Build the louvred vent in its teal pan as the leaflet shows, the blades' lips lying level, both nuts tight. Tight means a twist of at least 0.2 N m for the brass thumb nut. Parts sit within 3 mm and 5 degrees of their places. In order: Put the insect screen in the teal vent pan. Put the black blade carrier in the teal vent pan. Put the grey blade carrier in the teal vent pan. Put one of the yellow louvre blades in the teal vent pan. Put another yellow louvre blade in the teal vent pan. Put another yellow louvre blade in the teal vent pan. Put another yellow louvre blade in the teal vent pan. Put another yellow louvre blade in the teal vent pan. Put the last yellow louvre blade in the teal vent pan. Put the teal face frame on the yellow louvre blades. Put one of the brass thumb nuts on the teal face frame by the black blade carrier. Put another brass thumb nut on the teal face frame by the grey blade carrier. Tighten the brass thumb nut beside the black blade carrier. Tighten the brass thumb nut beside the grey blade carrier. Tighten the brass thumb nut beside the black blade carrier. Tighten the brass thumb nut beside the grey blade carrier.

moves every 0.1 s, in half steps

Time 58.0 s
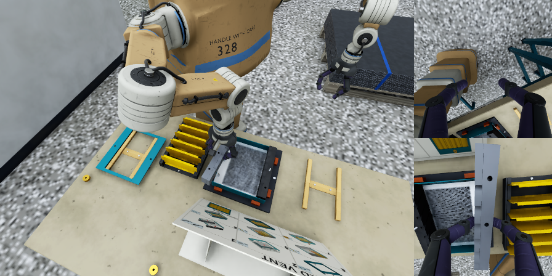C555 R513660341499600499410500544023t500481645i500520645e476565315 L627653413494600494563500422055t500536646i500464647e643565465

R534496535501482498500
R516498518501490498500
hold
R497496501
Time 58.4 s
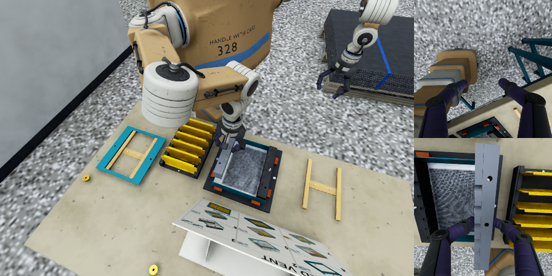C555 R518660346500600500407500536023t500481645i500520645e482566317 L627653413493600494562500422055t500536646i500464647e643565465

hold
hold
hold
R496498500
R495498498
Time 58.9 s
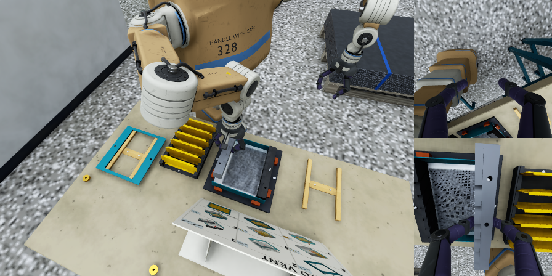C555 R518660346500600500407500536023t500481645i500520645e482566316 L627653413493600494563500422055t500536646i500464647e643565465

hold
hold
hold
R497498501
R498500504
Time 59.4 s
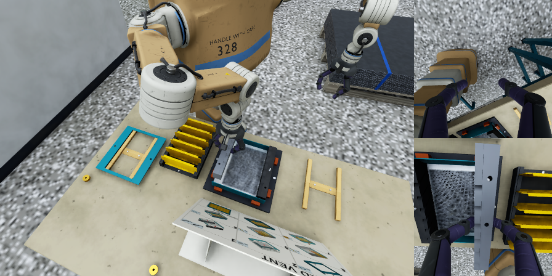C555 R518660346500600500407500536023t500481645i500520645e482566316 L627653413493600494563500422055t500536646i500464647e643565465

R499502506499500502500
R498504504
R498504504
R499504502
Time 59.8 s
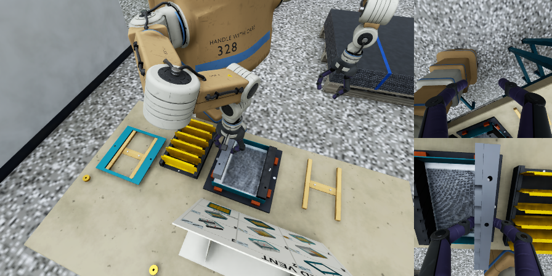C555 R518662346499600500407499536023t500481645i500520645e483567317 L627653413493600494563500422055t500536646i500464647e643565465

R497504501
R497504501
R497504501
R497502501
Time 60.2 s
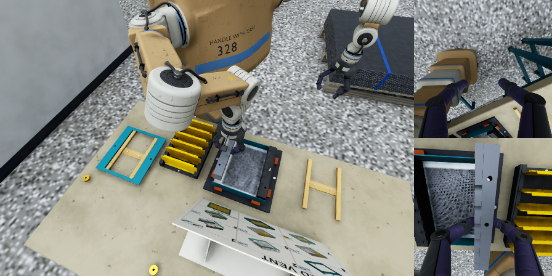C555 R518663346499600500407499536023t500481645i500520645e483568316 L627653413493600494563500422055t500536646i500464647e643565465

R497502501
R497504501
R497506501
R497508501
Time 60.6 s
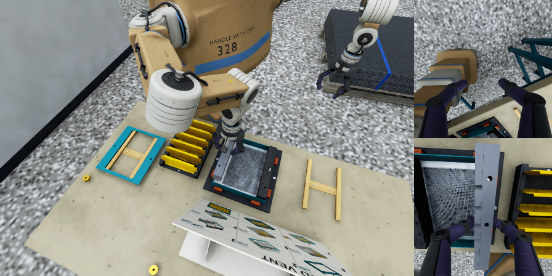C555 R518665346499600500407499536023t500481645i500520645e484570316 L627653413493600494563500422055t500536646i500464647e643565465

R497508501
R497506501
R499506502
R499508502
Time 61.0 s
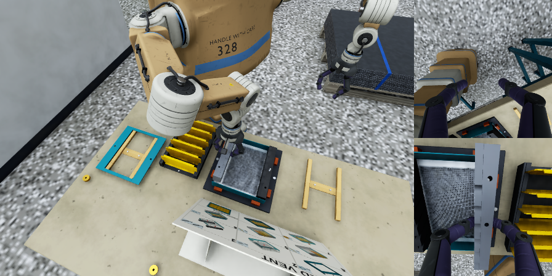C555 R518667346499600500407499536023t500481645i500520645e484571316 L627653413493600494563500422055t500536646i500464647e643565465

R497508501
R497506503
R497506503
R498506504
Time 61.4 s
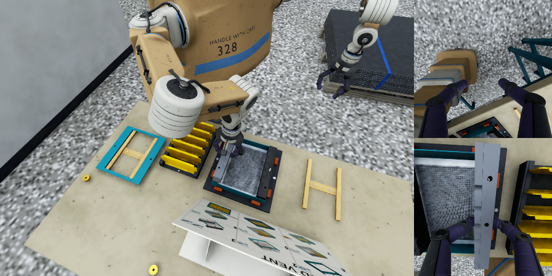C555 R518670346499600500407499536023t500481645i500520645e485573316 L627653413493600494563500422055t500536646i500464647e643565465

R498506504
R498508504
R498508504
R498506504
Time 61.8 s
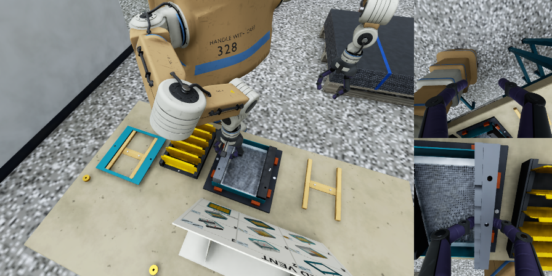C555 R518672346499600500407499536023t500481645i500520645e485575316 L627653413493600494563500422055t500536646i500464647e643565465

R498506504
R497508503
R497508501
R497508501
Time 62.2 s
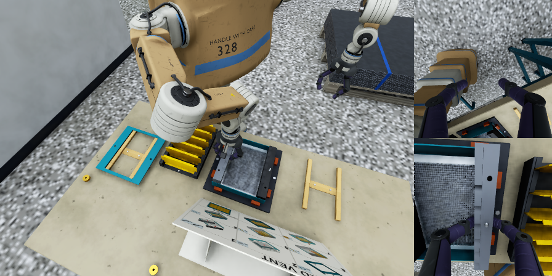C555 R518674346499600500407499536023t500481645i500520645e485577316 L627653413493600494563500422055t500536646i500464647e643565465

R497508501
R497506501
R497506501
hold
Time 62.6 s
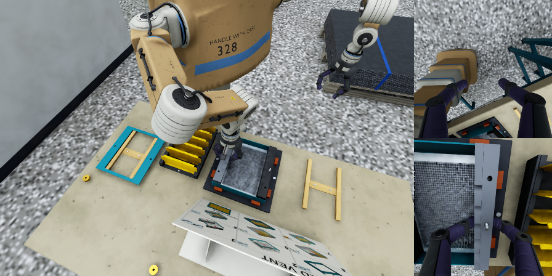C555 R518676346499600500407499536023t500481645i500520645e485579317 L627653413493600494563500422055t500536646i500464647e643565465

hold
R497496501
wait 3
R497498501t500523490i500466483
Rt500508497i500487496
Rt500499500i500501500
Rt500497500i500503500
Rt500496500i500504500
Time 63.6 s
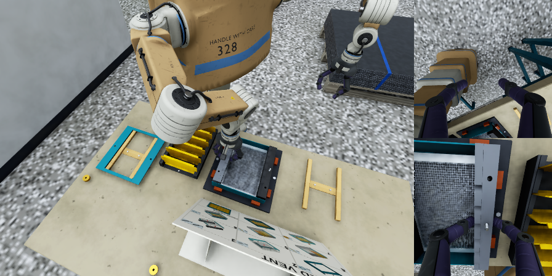C555 R518676346499600500407499536029t500478645i500523646e485579316 L627653413493600494563500422055t500536646i500464647e643565465

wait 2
Rt500498500i500501500
Rt500498501i500501501
Rt500498501i500502501
hold
Rt500499500
hold
L497496501
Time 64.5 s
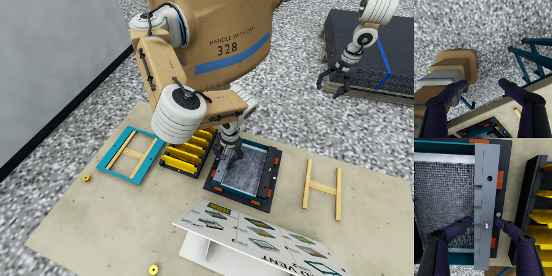C555 R518676346499600500407499536037t500473646i500527647e485579316 L627653413493600494563500422055t500536646i500464647e643565465

R497492501e494506499 L497488501e503508499
R497476501e487504499 L497472501e504508502
R497458501e486494498 L497458501e504500502
R497450501e487486499 L497450503e503494499
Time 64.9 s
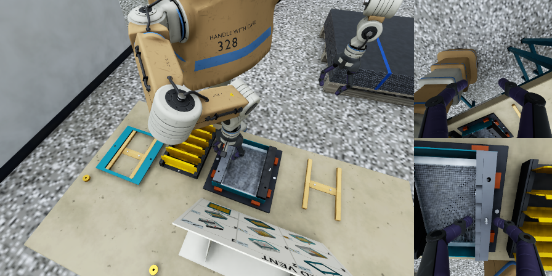C555 R518670346499600500407499536038t500473646i500527647e483578316 L627647413493600494562499422055t500536646i500464647e644565466

R497452501e491482500 L496452500e502486496
R497460501e493482501 L497458501e500482496
R497462501e495480502 L497460501e500478496
R497458501e495478502 L497458501e500468496
